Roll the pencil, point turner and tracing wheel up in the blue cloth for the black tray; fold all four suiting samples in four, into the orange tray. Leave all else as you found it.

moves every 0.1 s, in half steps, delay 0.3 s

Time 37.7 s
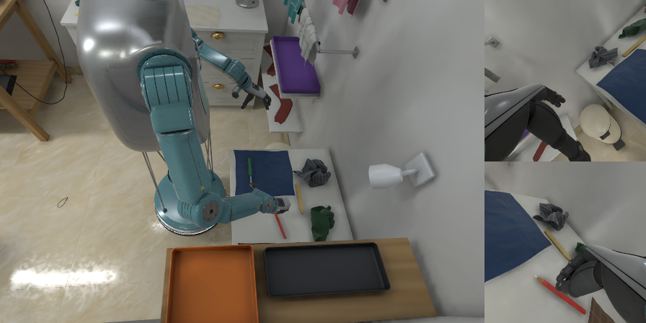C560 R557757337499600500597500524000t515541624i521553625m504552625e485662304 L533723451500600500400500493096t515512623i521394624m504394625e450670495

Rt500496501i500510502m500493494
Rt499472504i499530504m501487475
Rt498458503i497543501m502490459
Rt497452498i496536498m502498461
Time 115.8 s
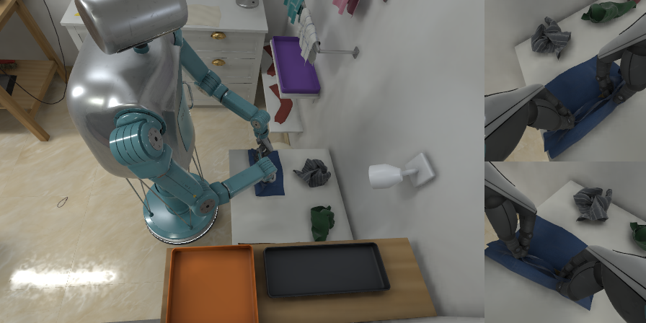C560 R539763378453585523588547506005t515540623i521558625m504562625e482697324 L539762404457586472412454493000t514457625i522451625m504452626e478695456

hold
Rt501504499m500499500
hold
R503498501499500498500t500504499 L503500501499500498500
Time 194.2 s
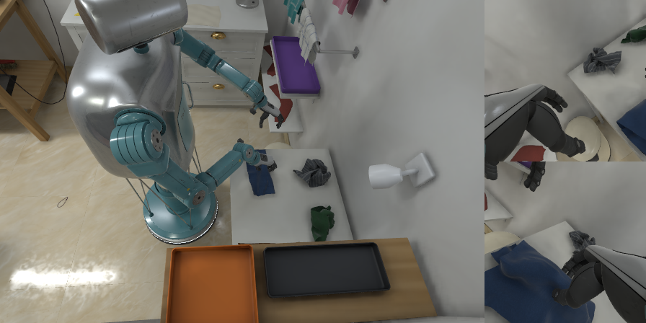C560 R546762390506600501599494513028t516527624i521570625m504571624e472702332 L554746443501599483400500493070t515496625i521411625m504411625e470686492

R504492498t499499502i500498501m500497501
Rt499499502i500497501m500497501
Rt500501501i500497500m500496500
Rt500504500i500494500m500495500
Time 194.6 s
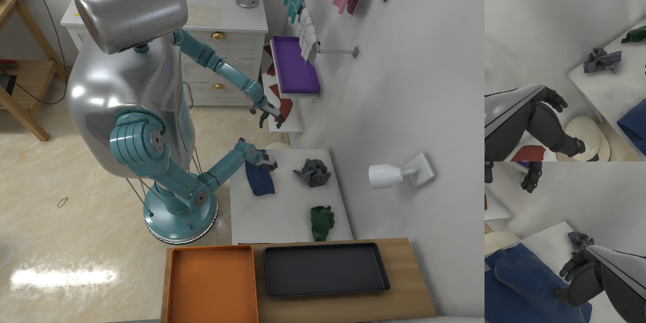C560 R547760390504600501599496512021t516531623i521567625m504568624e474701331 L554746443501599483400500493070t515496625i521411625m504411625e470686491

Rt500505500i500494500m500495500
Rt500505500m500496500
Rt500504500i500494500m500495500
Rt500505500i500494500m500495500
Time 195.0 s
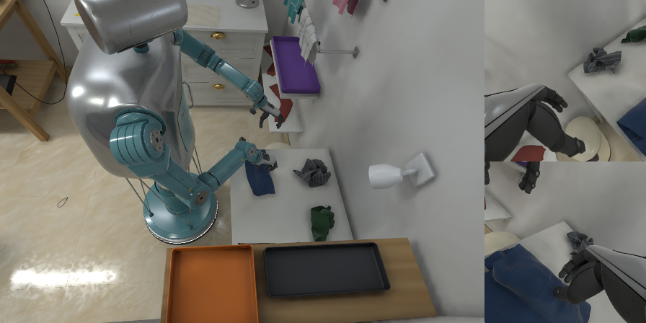C560 R547759390504600501599496512015t515532624i521562626m504563625e474701331 L554746443501599483400500493070t515496625i521411625m504411625e470686491

Rt500505500i500494500m500495500
Rt500503500m500498500 Li500501500m500501500
R499492494t500492500i500508500m500507500 L492502492t500495500i500507500m500506500
R496478482t500486500i500515500m500513500 L480502478t500489500i500512500m500512500
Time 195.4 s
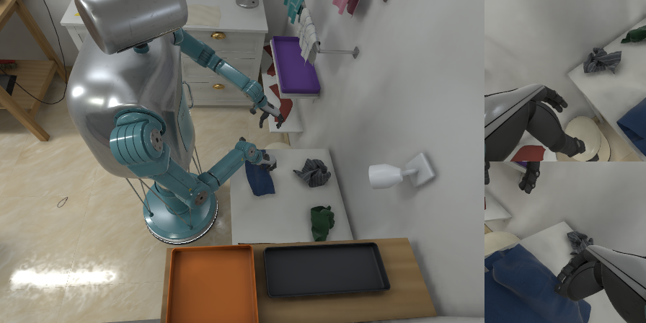C560 R547759390504600501599496512004t515538625i521555626m504557625e474701331 L554746443501599483400500493070t515496625i521411625m504411625e470686491

R495468474t500481500i500518500m500516500 L471504469t500489500i500512500m500512500
R494466472i500515500m500513500 L468504466t500490500i500505500m500505500
R489478474502500504500 L464510463499500503500t500498500i500505500m500505500
R479494477507502510500 L462514453497500508500t500498500
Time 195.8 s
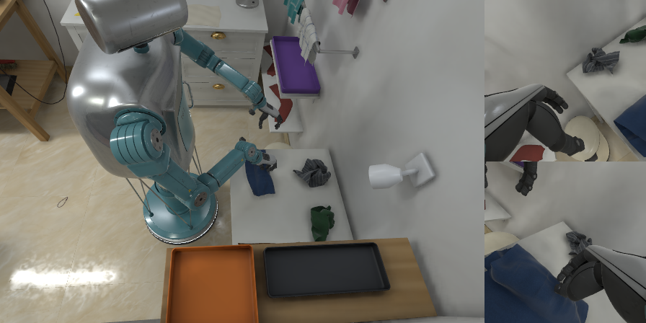C560 R547755387504600501599496512024t515527625i521566626m504567625e473701328 L550746439501599483400500493051t515487625i521421625m504421625e468688491

R471506478510504513500 L458518449496500511500t500500499i500501500m500501500
R468510477511504515500 L458518449496500511500t500494499i500503500m500502500
R467510480511504515500 L458518449497500512500t500498500i500501500m500501500
R469508479511504515500 L460518448497500512500t500496500i500503500m500502500
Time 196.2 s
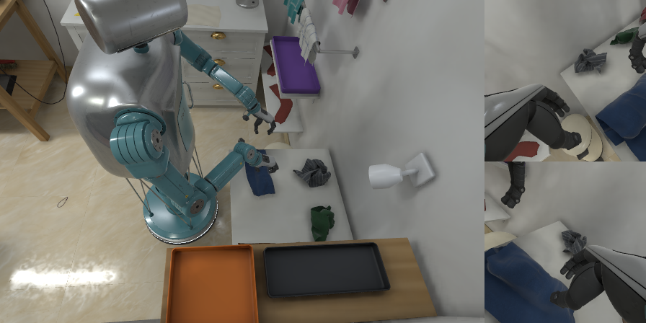C560 R544752382500600504599500511040t515520625i521575626m504574625e470702322 L543748431498598482400497493043t515484625i521425625m504425625e465691487

R468508477511504515500 L458518449497500512500t500501500i500499500m500499500
R468510477511504515500 L457518447496500511500m500499500
R469510479511504515500 L457518447496500511500t500501500e497514473
R469510479511504515500 L458518449496500511500
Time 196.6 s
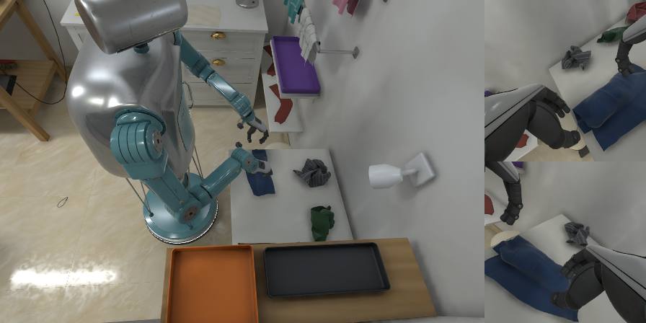C560 R536754378490599512599509508040t515519625i521575626m504575625e466702316 L534752420490597479401488493038t515480624i521427625m504426625e463695481

R475514483507502512500 L469522459497500508500
R485522491 L482526475
R493528499 L493528488
R496530502 L494528492
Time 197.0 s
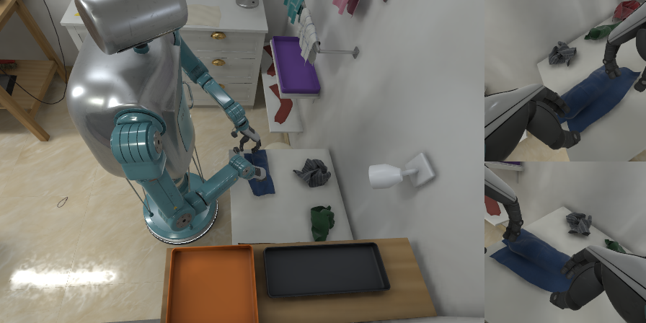C560 R529756374480596521598519507040t515519625i521575626m504575625e462702311 L525756409483596476402481494040t515481624i521426625m504425625e462698475

R496522500 L495522493
R498510501
L500502500
hold
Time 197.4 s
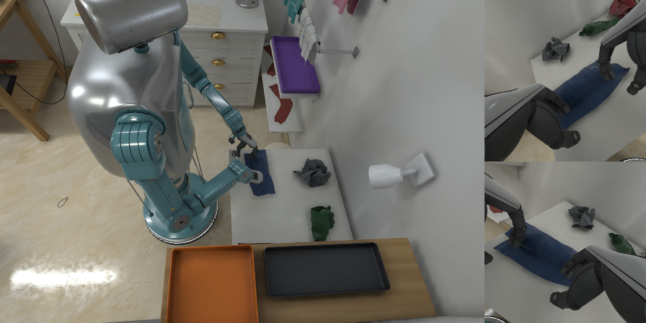C560 R528762373478595521598521507040t515519625i521575626m504575625e461702312 L523762406482595476402480494040t515481624i521426625m504425625e461699472

hold
R500502500 L500504500
R497506499 L497508499
R497510499 L497510499
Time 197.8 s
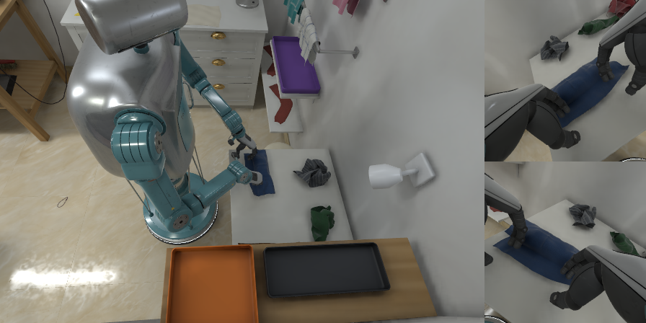C560 R528763373478595521598521507040t515519625i521575626m504575625e461702312 L523763406482595476402480494040t515481624i521426625m504425625e461699472

R497512499 L496510500
R498512501 L496510500
R498510501 L496510500
R496508500 L494508501
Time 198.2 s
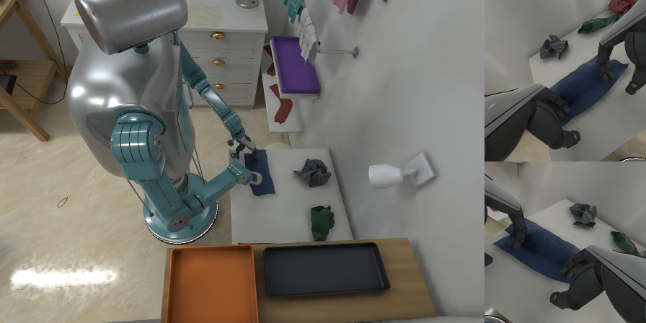C560 R527764373478595521598521507040t515519625i521575626m504575625e460703312 L522764406482595476402480494040t515481624i521426625m504425625e460700472

R490504498 L489504500
R486502498e494498492 L485502500
R484502498e494498492 L484502498501500502500
R487502499 L485502500
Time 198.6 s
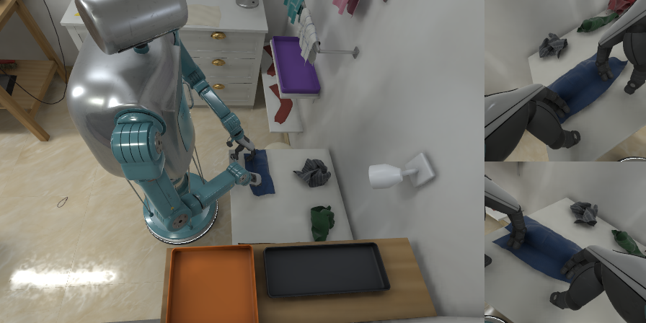C560 R526766373479595521598520507040t515519625i521575626m504574625e459703312 L521766406482595476402480494040t515481624i521426625m504425625e459700472

R486502498 L485502500
R486502498 L483502501
R486502498 L483502501
R486502498 L485502500
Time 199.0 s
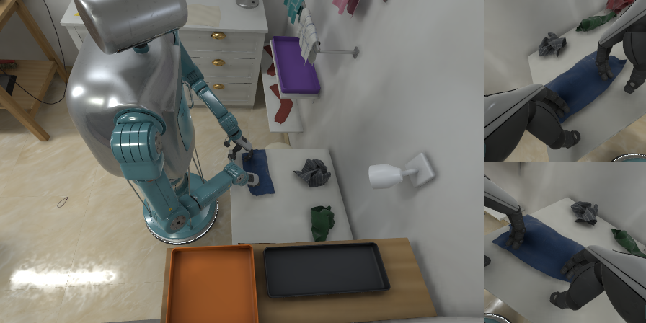C560 R523766373479595521598520507040t515519625i521575626m504574625e458702311 L518766406481595476402480494040t515481624i521426625m504426625e457700472

R486502498 L485502500
R489502500m500501501 L488502499m500500501
hold
R498502501
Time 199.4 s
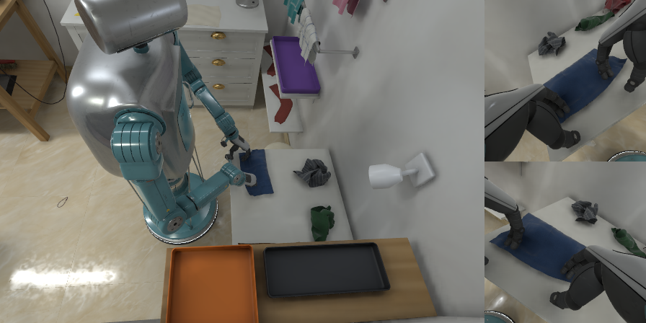C560 R520766373479595521598520507040t515519625i521575626m504574625e455702310 L514766406482595476402480494040t515481624i521426625m504426625e455701473

L498502501
hold
R496502500 L496502500
R491502500 L493502499
R488502499 L491502500
R487502499 L489502500
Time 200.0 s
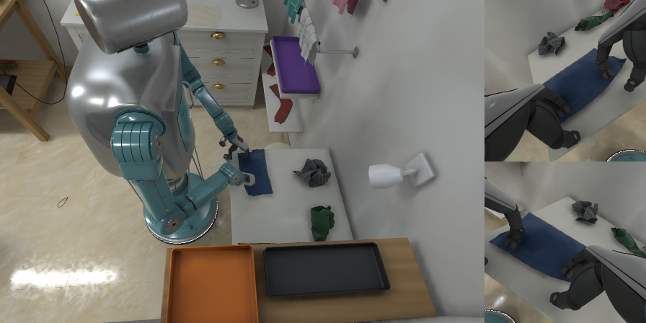C560 R520766373479595521598520507041t515519625i521575626m504574625e455702310 L513766406482595476402480494040t515481624i521426625m504426626e454701473

R487502499 L489502500
R487504499 L489502500
R488504499 L489502500m500499500
R487502499 L489502500
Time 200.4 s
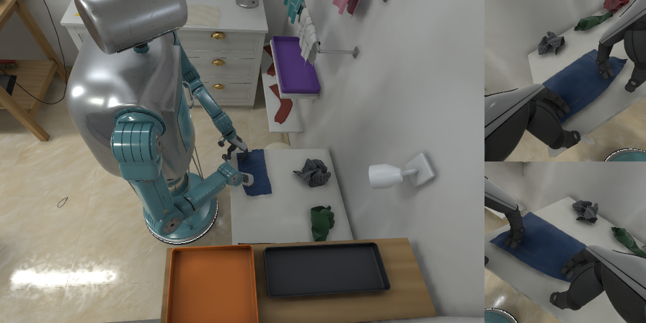C560 R518766372479595521598520507041t515519625i521575626m504575625e453702309 L512766406481595476402479494040t515481624i521426625m504426626e453701474

R489502500m499500501
hold
hold
hold
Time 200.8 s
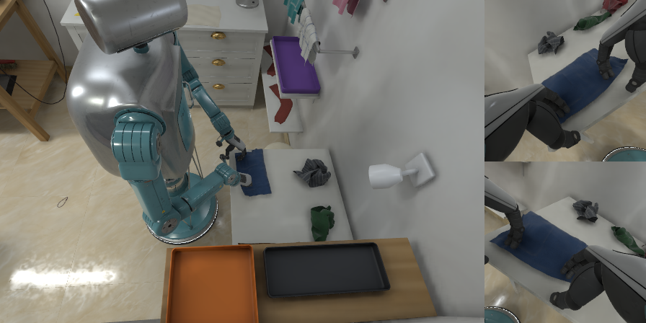C560 R515766372479595521598520507041t515519625i521575626m504575625e451702309 L510766406481595476402479494040t515481624i521426625m504425625e451701474

R500492500t500495500i500504500m500506500 L500490500t500506500i500494500m500494500
R500480500t500490500i500510500m500513500 L500478500t500511500i500489500m500487500e508496509
R504470498t500490500m500512499 L504470500m500489500
R508470499m500506499 L509470500m500495500
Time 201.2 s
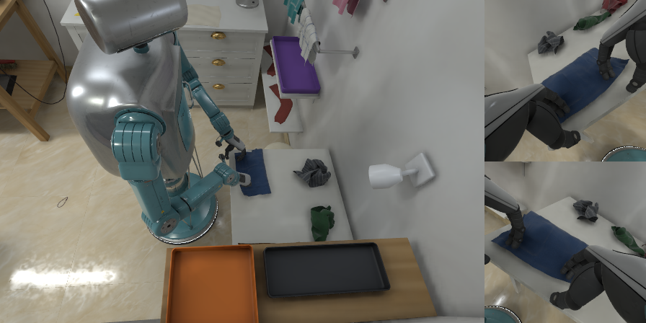C560 R515765372478595521598521507042t515518625i521575626m504575626e451702308 L509765406481595477402479494042t515482624i521425625m504424625e451701474

R530474493495498493500 L529474507507498495500
R554480489489496490500 L553480516511498491500
R568482485487494486500 L563482520515498489500
R570484485487492486500 L566482521515498489500
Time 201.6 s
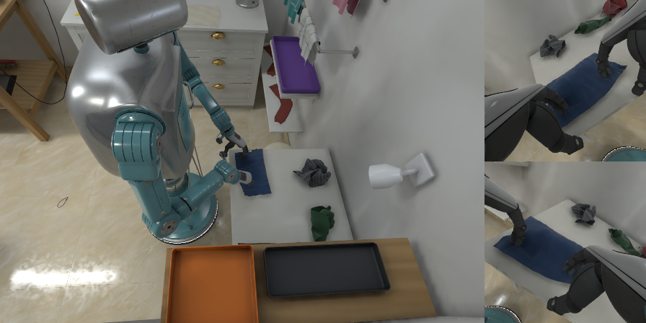C560 R519759371481596518598518507061t515509625i521584626m504586625e452702308 L514759407484596479402482492062t515491624i521415625m504414625e454700475

R569484483487492486500 L563482520515496489500
R567486484487494486500e546490501 L563486518515496489500
R558498488488496488500 L555500515515498489500
R548514490491496489500 L546514510513498490500
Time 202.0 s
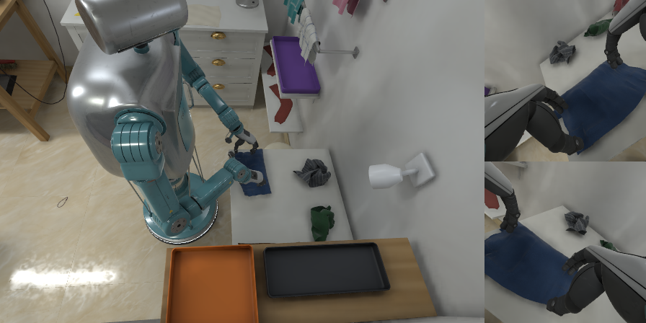C560 R532756368489599510599510511062t515509625i521584626m504586625e462701309 L526756411491599488401489490062t515491624i521415625m504414625e461699473

R541522493493498488500 L539524509511498491500e522498481
R536522493493498490500 L536522506509498492500e521496484
R523514497495498493500 L522514506
L509504500501500497500
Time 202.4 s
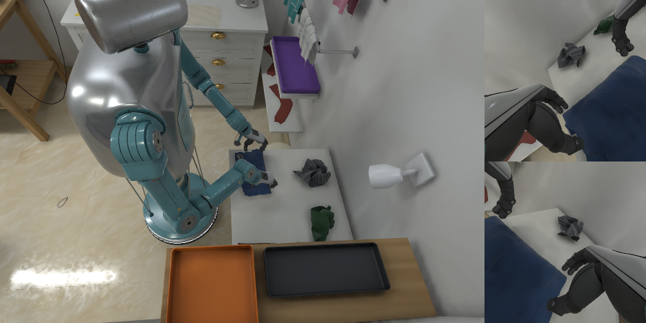C560 R544758365497600502599502513062t515509625i521584626m504586625e468700311 L537758414498600497401497487062t515492624i521415625m504414625e467698469

R500500500
hold
R500502500t500497500i500503500m501502501 L500502500t500502500i500498500m500498500
R499510498t500493500i500508500m501506501 L500508500t500504500i500496500m500496500
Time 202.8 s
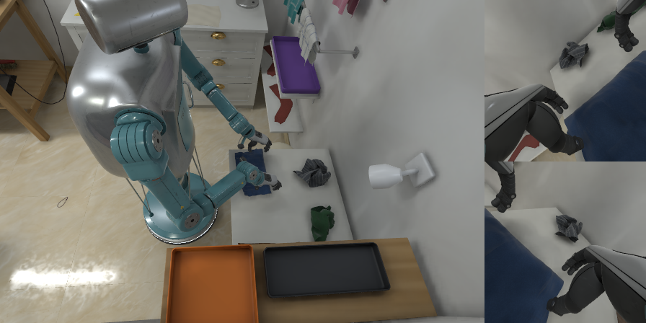C560 R547759365500600500599500514062t515509625i521584626m504586625e470700312 L540759415500600500401500487062t515492624i521415625m504414625e468698467

R497516499t500493500m500506500 L500516500
R495520498 L500520500
R496520500 L501520502
R497516499 L500516500
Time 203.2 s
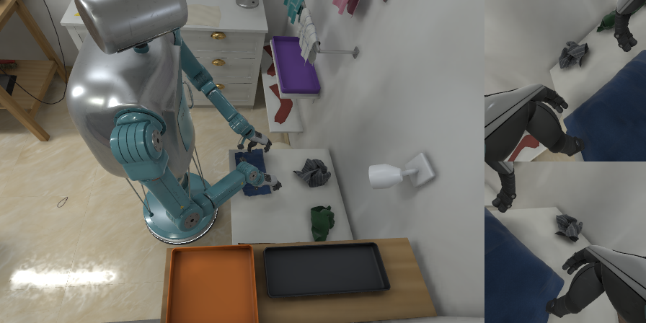C560 R547762365500600500599500514074t515503625i521592626m504591626e469700312 L540762415500600500401500487069t515495624i521411625m504411625e468698467

R500512500 L500512500
R500510500 L500510500
R500510500 L500510500
R500510500 L500510500
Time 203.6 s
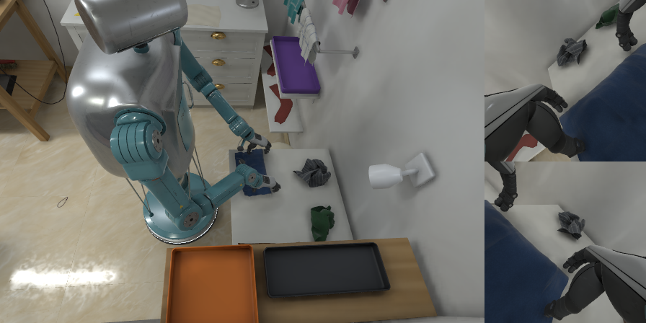C560 R546765365500600500599500514076t515501625i521592626m504592625e469701313 L540764415500600500401500487069t515495624i521411625m504411625e468699466

R500510500 L502510499
R500508500 L500510500
R500508500 L500508500
R500506500 L500506500
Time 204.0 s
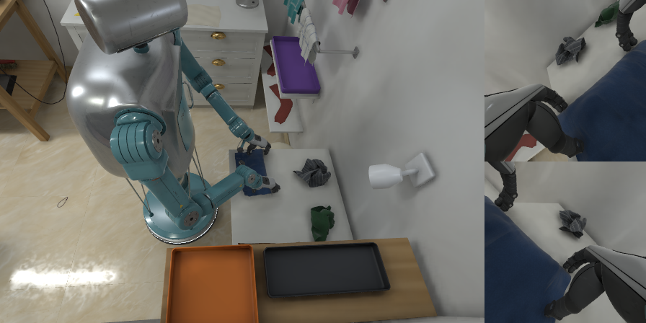C560 R546767365500600500599500514076t515501625i521592626m504592625e469701314 L540767415500600500401500487069t515495624i521411625m504411625e468699465

hold
hold
hold
Rt500504500i500497500m500494500 Lt500493500i500506500m500506500
R502502499t500510500i500491500m500489500 Lt500487500i500511500m500511500
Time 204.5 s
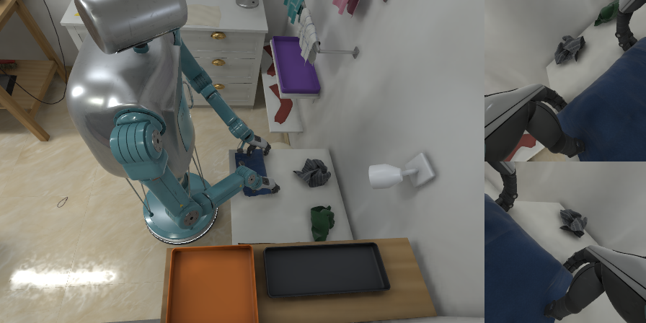C560 R546768365500600500599500514076t515501625i521592626m504592625e469701314 L540768415500600500401500487069t515495624i521411625m504411625e468699464

Rt500511500i500490500m500488500 Lt500487500i500512500m500512500
Rt500511500i500490500m500488500 Lt500498500i500501500m500501500
Rt500510500i500490500m500495500 Lt500495500i500502500m500501500
Rt500509500i500496500m500496500 Lt501491499i500505499m500502499
Rt500503500i500495500 Lt501490499
